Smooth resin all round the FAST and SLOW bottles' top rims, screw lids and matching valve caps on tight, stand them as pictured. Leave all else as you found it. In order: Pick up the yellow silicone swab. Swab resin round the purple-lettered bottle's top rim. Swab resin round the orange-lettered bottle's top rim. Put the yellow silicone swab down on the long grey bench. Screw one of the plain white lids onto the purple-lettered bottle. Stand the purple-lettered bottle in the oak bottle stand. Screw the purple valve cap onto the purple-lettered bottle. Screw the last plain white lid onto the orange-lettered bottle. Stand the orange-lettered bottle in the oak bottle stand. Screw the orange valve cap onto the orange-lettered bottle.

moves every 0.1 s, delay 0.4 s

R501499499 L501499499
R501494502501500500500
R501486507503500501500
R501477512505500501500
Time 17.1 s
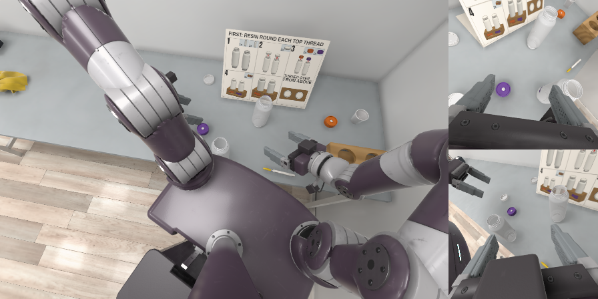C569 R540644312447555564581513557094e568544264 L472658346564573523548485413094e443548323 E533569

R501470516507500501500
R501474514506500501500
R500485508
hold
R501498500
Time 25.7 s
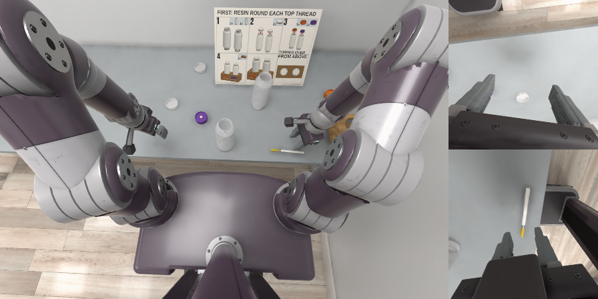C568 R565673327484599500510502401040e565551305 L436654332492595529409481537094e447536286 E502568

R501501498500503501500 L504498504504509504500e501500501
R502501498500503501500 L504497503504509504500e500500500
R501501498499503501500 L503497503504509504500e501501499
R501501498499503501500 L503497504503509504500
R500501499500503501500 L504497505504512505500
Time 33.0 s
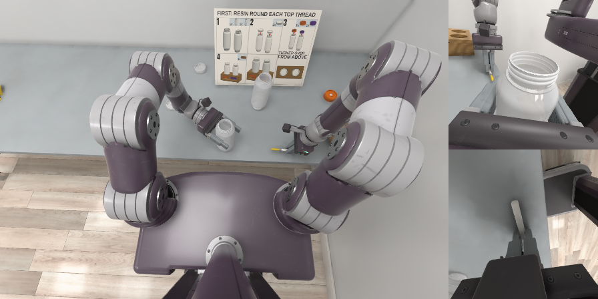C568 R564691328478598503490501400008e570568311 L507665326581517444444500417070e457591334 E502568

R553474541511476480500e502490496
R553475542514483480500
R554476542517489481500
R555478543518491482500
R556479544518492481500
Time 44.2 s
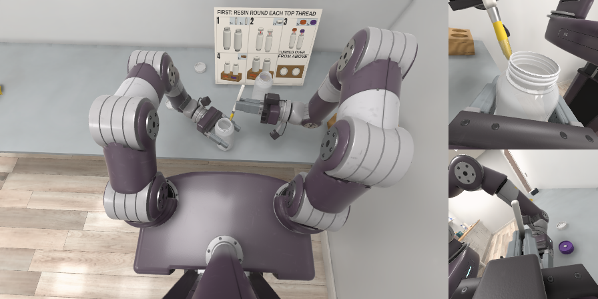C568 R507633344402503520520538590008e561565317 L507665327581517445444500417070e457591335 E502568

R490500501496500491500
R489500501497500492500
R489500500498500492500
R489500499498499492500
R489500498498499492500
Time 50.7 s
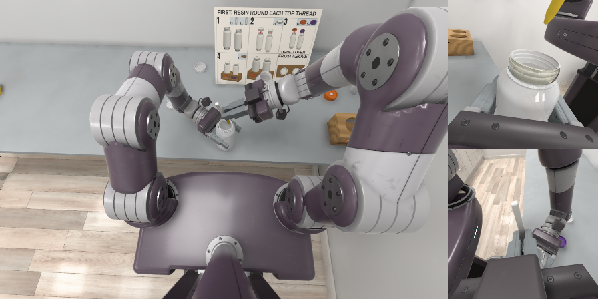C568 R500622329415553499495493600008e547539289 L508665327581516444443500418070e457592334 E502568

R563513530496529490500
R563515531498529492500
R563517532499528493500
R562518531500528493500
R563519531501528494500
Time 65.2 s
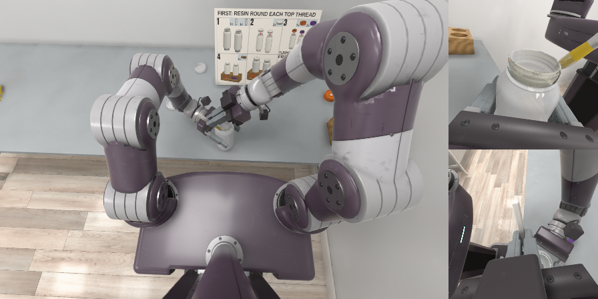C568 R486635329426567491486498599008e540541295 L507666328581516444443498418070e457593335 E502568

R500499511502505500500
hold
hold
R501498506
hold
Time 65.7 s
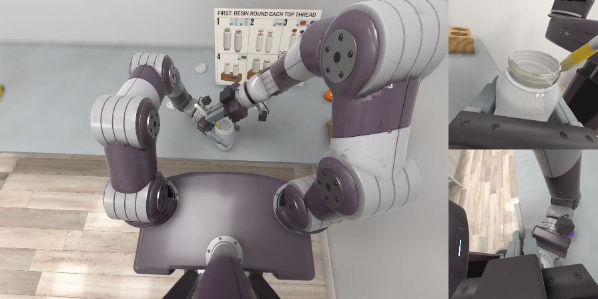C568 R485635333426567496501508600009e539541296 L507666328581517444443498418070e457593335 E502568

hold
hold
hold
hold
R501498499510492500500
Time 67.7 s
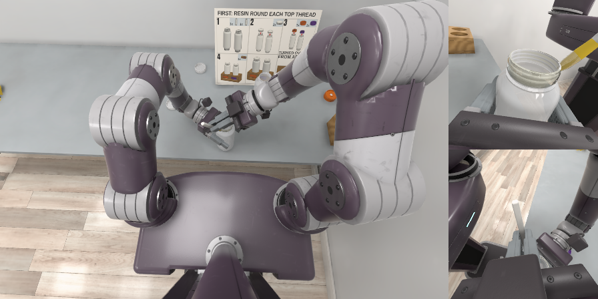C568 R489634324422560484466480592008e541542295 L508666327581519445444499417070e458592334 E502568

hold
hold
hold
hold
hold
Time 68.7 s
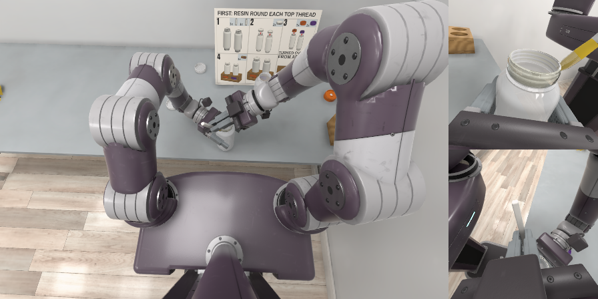C568 R489634324422561484466480592008e541542295 L508666327581519445444499417070e458592334 E502568

R500499503500502497500
R498499505499504496500
R497499506499506496500
R497499506499506496500
R497499507499506497500
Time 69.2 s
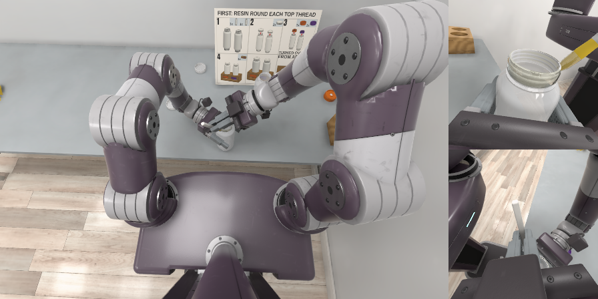C568 R489634324422561484466480592008e541542295 L508666327581519445444499417070e458592334 E502568

R497499508499506497500
R497499509499506498500
R498499509499506498500
R498499509499506498500
R498499510499507498500
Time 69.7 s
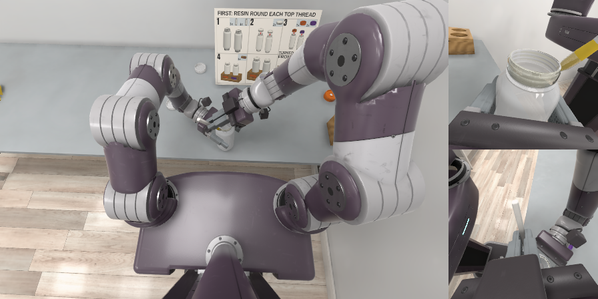C568 R487634326424564488475488596008e540541294 L507666327581517444443499418070e458592334 E502568

R499499510500507499500
R499499510500506499500
R499499511500506499500
R500499511500506499500
R500498511501507499500
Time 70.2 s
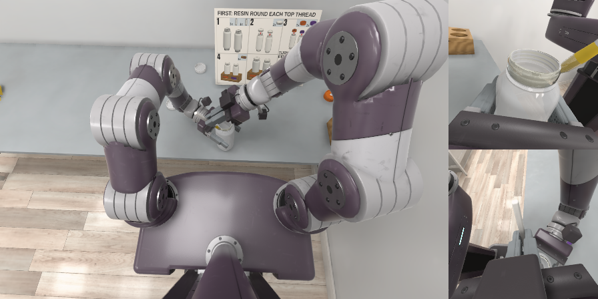C568 R485634329425566491486497599008e539541295 L507666328581517444443499418070e458592334 E502568

R501498511502506499500
R501498509503504499500
hold
R501498506
hold
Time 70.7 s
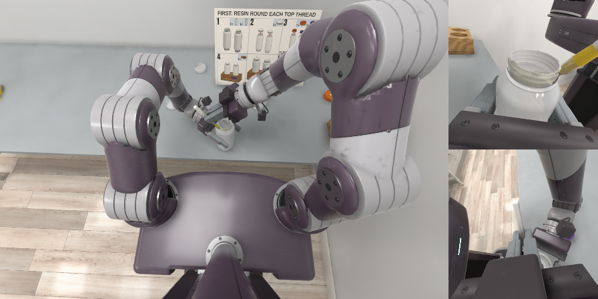C568 R485635332425566495499505600008e539541296 L507666328581517444443498418070e458593334 E502568

hold
hold
hold
R501498504505499499500
hold
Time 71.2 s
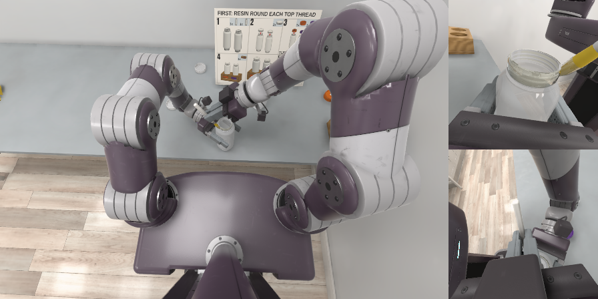C568 R485635333425566496501507600008e539541296 L508666328581517444443498418070e458593334 E502568

hold
hold
R502498504505498499500
R501498499508493499500
R501498494512488500500
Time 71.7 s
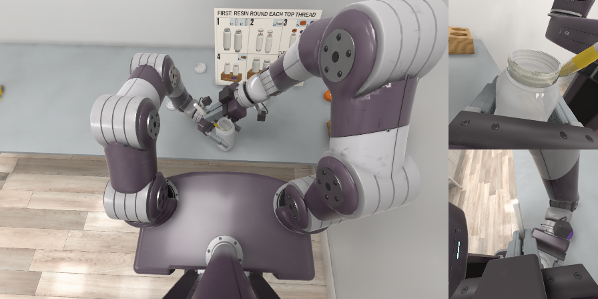C568 R484635333425566496501507600008e539541296 L508666328581517444443498418070e458592334 E502568

R501498491512487500500
R502498492510489500500
R501498498505495500500
R500498504501502499500
R500498508499506498500
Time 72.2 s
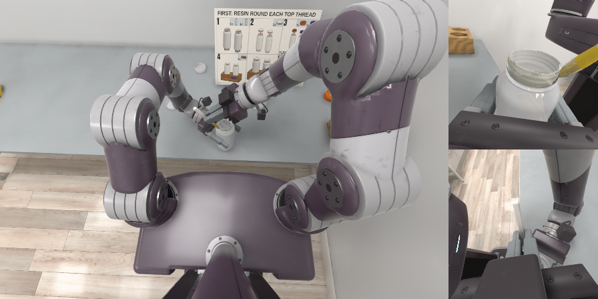C568 R484635331425566494490499600008e539541296 L508666327581518444443499418070e458592334 E502568

R500498509499507498500
R500498509498507499500
R500498509499507499500
R501499507
hold
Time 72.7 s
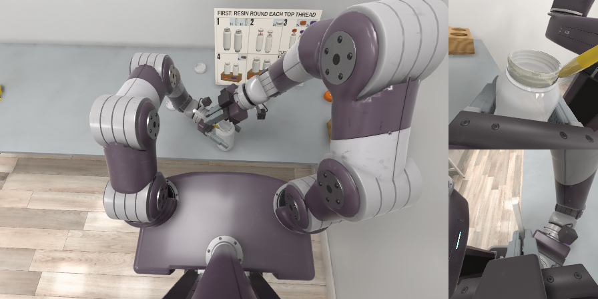C568 R484634331425566493490498599008e539541295 L508666327581518444443499418070e458592334 E502568

R502499503502500498500
hold
hold
hold
hold
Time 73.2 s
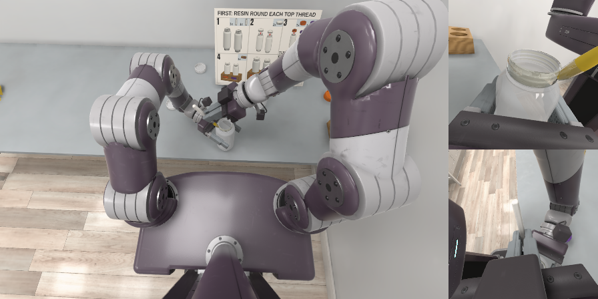C568 R484634333425566496497502600008e539541296 L508666327581518444443499418070e458592334 E502568

R505498496506493503500
R507497490510487507500
R508498489509487506500
R507499489506490502500
R506500491504493499500
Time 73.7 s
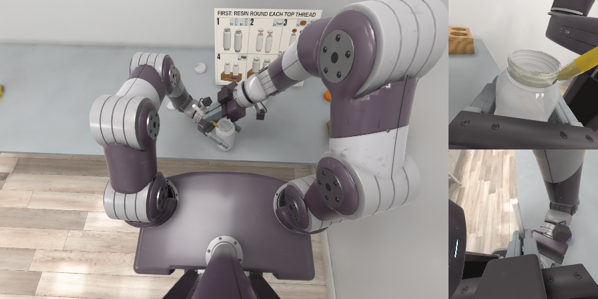C568 R484634333425566496496502600008e539541296 L508666327581518444443499418070e458592334 E502568

R505500492503495499500
R506500492503495500500
R507499492504494500500
R507499493505493501500
R507499494505492502500
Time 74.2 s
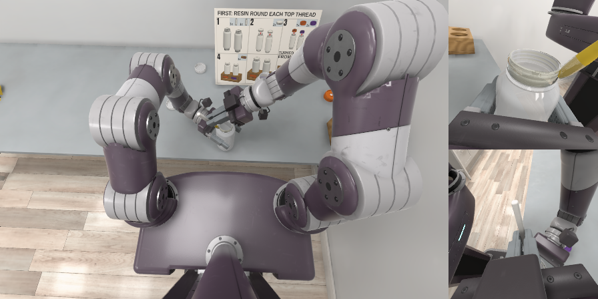C568 R486634328420559489479489597008e541542297 L508666327581519445444500417070e458592334 E502568

R508500494505492502500
R508500494505493502500
R509500494504493503500
R510499494505493505500
R515499494506491509500
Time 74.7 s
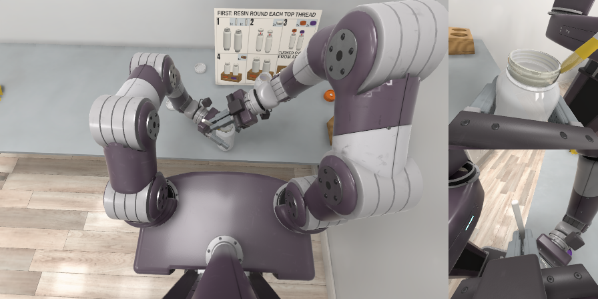C568 R489634325419556484468481593008e542543297 L508666327581518445444500417070e458592334 E502568

R520499494507490514500
R524499498505491519500
R526499502502494522500
R524499507497499523500
R522500511493503522500
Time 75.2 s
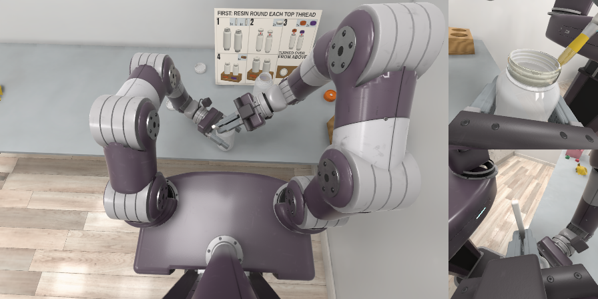C568 R493634322416549477459471587008e545546301 L508666327581518445444500417070e458592334 E502568

R518500515489505520500
R514500516488507516500
R508500512493506509500
Re505508498
hold
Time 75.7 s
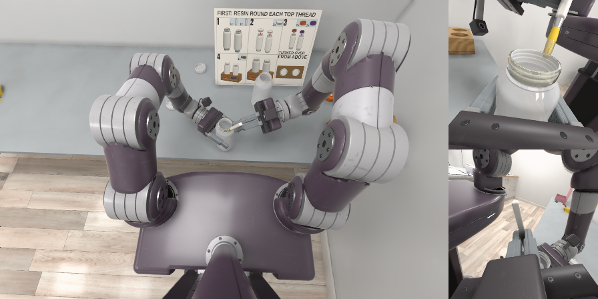C568 R505634323406512469466459585008e556562318 L508666327581518445444499417070e457592334 E502568

R500499503503503500500
hold
hold
hold
hold
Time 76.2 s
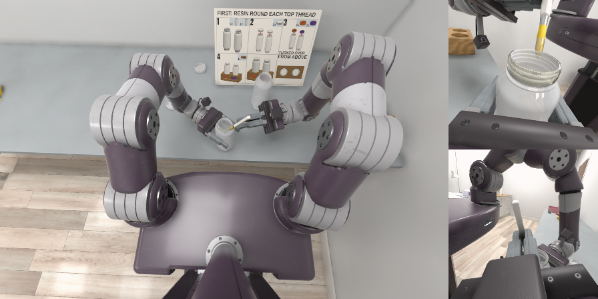C568 R509634326404494472476468592008e561572324 L507666327582517445444499417070e457592334 E502568

hold
R502499504501502502500
R505500506499503504500
R506500509496505506500
R505500510493506507500
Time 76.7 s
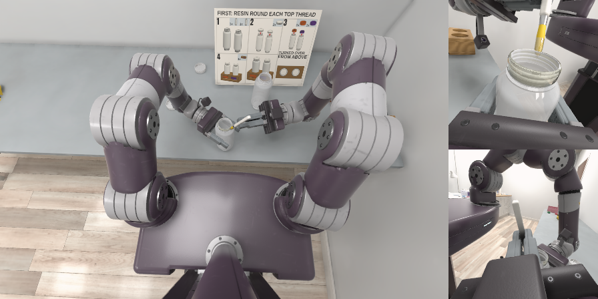C568 R509634326404493473477468592008e561572323 L507666327582517445444499417070e457592334 E502568

R503500510492506507500
R502500510493505506500
R501500509494505505500
R501500508493505504500
R500499509492506503500
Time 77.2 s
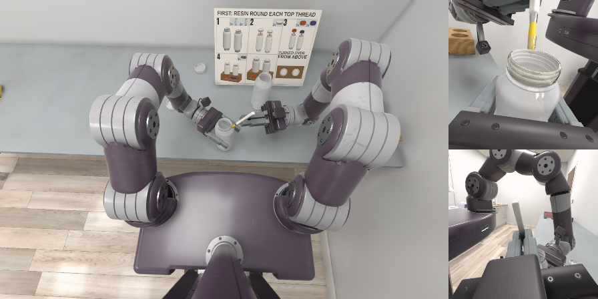C568 R511634329404482479483476596008e563577326 L507666327582517445444499417070e457592334 E502568

R499499508492506502500
R498499508492506501500
R498499508491505501500
R497499508492505500500
R497499508492506500500
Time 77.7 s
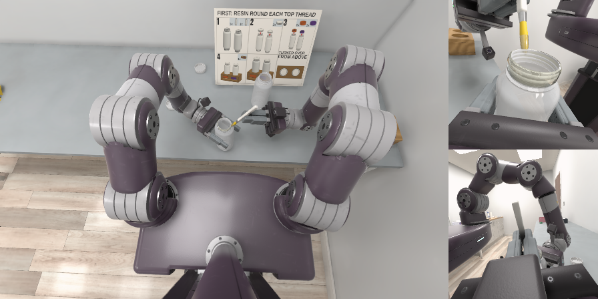C568 R512634333404473489491491599008e565583328 L507666327582517445444500417070e457592334 E502568

R496499507492506500500
R496499508492505499500 L502502496
R495499507491505498500
R495499506491505498500
R495499506491504498500
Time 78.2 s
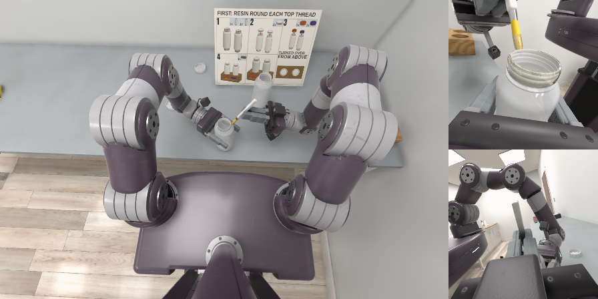C568 R512634336404473499497507600008e566582327 L507666327582517445444500417070e457592334 E502568

R494499506492504498500
R494498506492504497500
R494498505492504496500
R493498505492503496500
R493499504493503496500
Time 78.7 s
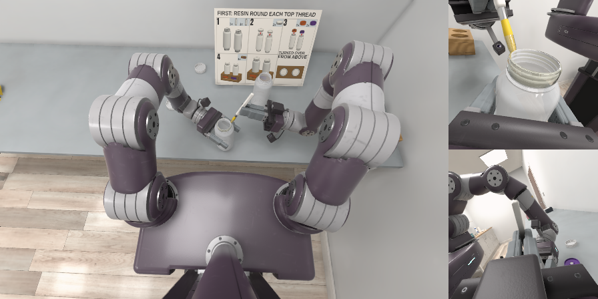C568 R511634340403480512507525597008e566579326 L507666327582518445444501417070e457592334 E502568

hold
R497499500
R498499499499500501500
hold
hold
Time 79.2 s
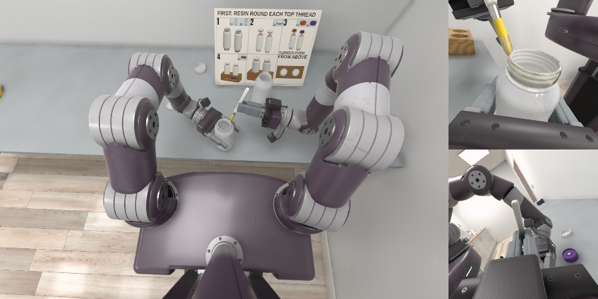C568 R509634343403490520515537592008e564573324 L507666327582518445444501417070e457592334 E502568

hold
hold
hold
hold
hold
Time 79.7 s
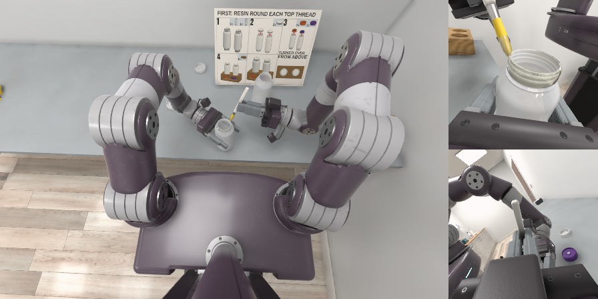C568 R509634343403491521516537591008e564572324 L507666327581518445444501417070e457592334 E502568

hold
hold
R501499497502499503500
R504499496505498504500
R505499495506498505500
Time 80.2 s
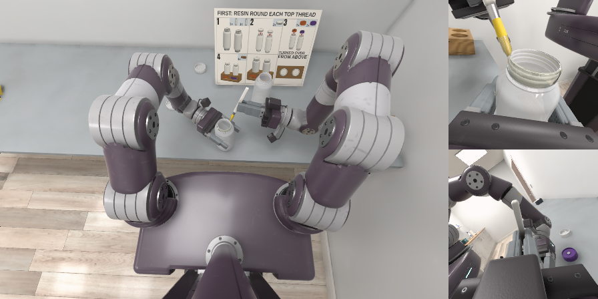C568 R509634343403491521516537591008e564572323 L507666327581518445444501417070e457592334 E502568

R503499495505498504500
R500499494504498502500
R497499494
R497500493
R497500492
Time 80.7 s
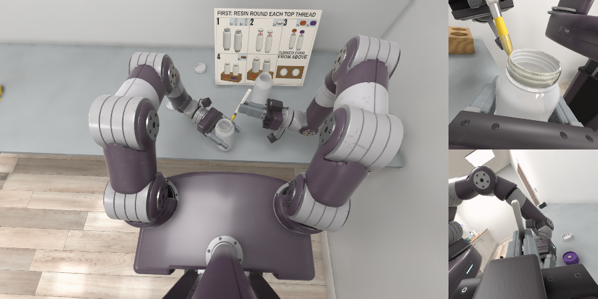C568 R510634342403485518512533594008e566575325 L507666327581519445444500417070e457592334 E502568

R498500492
R499500491499498501500
R500500490501496503500
R500500490503495503500
R499500490504494503500
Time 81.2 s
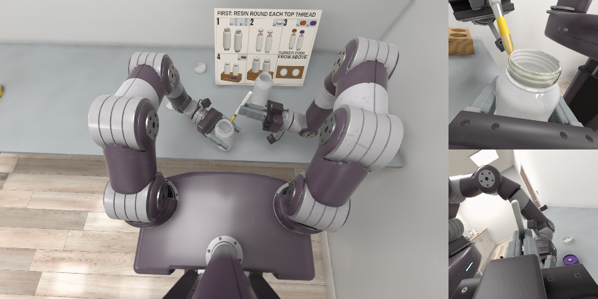C568 R510634340403483518512528595008e566576325 L507666326581519444443502418070e457591333 E502568

R499500490505494504500
R498500492503495503500
hold
hold
hold
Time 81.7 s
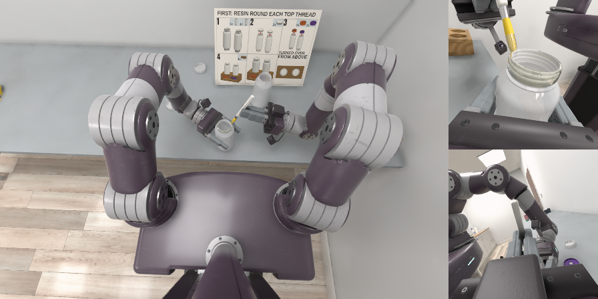C568 R511634338403478513508520598008e567578325 L507666326581518444443502418070e457592333 E502568

hold
hold
R498500492503496503500
R499500489509494505500
R499500487512492505500
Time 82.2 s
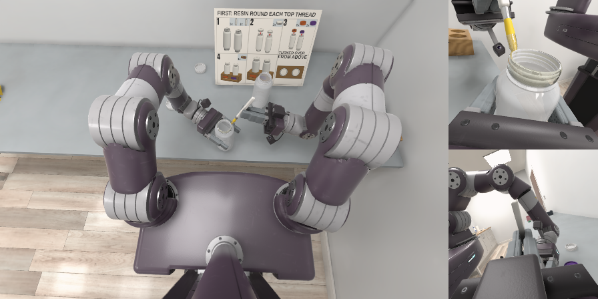C568 R511634337403476510506517598008e567580326 L507666326581518444443502418070e457592334 E502568

R497500486513491503500
R496500485513491501500
R495500485513491500500
R495500487511491499500
R496499490509493499500
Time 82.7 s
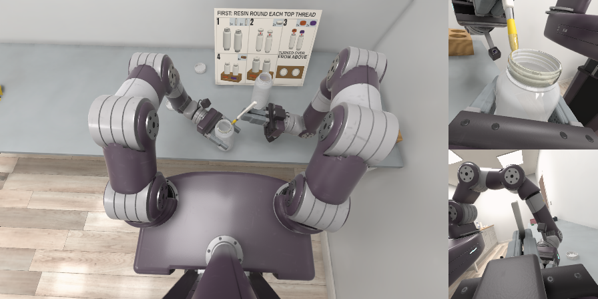C568 R512634335404471501501501600008e567583327 L507666326581518444443502418070e457592333 E502568

R496499492504495500500
R496499494500496501500
hold
hold
hold
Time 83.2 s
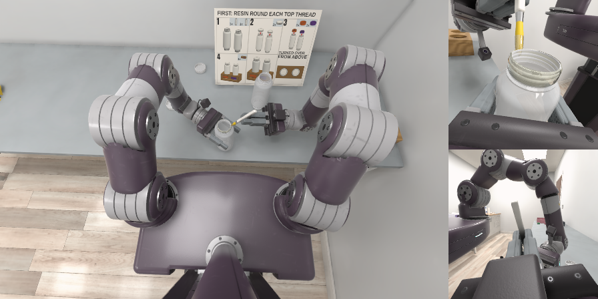C568 R512635331404475486491479597008e565582327 L507666326581518444443502418070e457592334 E502568

R494498492503496498500
R491498488507494494500
R490498487510493493500
R490498487510492495500
R491499487509492495500
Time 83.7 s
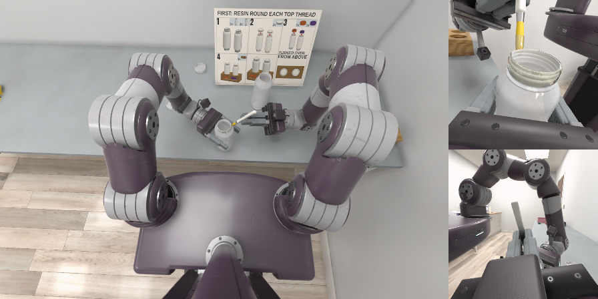C568 R512635330404476485490477597008e565582327 L507666326581518444443502418070e457592334 E502568

R493499489508494495500
R496499491505495497500
R498499495503497499500
hold
hold
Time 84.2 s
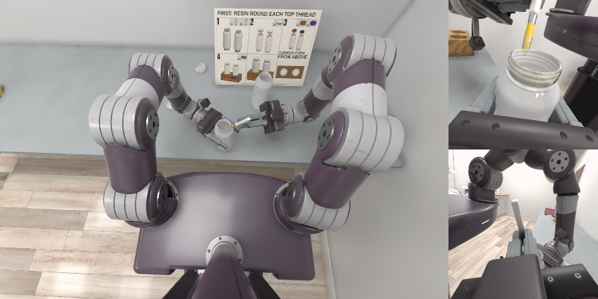C568 R509634326404494474478461589008e562573323 L507666326581517444443501418070e457592334 E502568

hold
hold
hold
hold
hold
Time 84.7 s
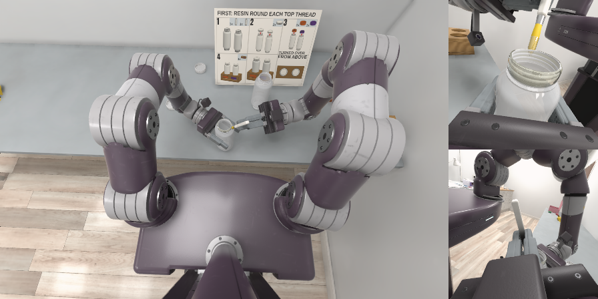C568 R509634325405498470474458587008e560570322 L507666327581517444443500418070e457592334 E502568

R497499497501499499500
R490498493504499492500
R481498488508498484500
R475499487509498479500
R473499490508498478500
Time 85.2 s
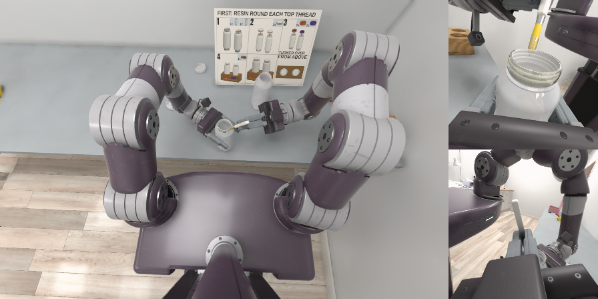C568 R509634325405498470474458587008e560570322 L507666327581517444443500418070e457592334 E502568

R475499496505501478500
R477500502502504480500
R480500506499507483500
R483499508498509486500
R487499510497509489500
